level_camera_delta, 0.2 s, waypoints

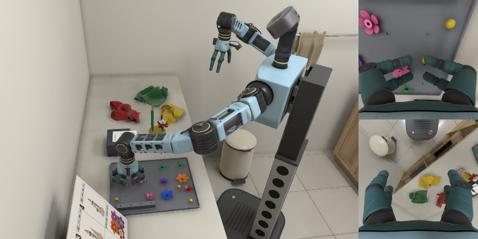R 243 666 1387, 0 100 0, -53 0 -85, 112, tips 19 -66 131, 19 66 131, -19 66 131, -19 -66 131. L -157 988 878, 1 100 1, -99 1 -17, 18, tips 19 17 109, 19 -17 109, -19 -17 109, -19 17 109. Base. Camera 1855, 3 59 81, 100 -6 0

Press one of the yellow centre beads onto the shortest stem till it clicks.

R500500500 L489513482499501501499i500500500m500501500r500500500 B500500500
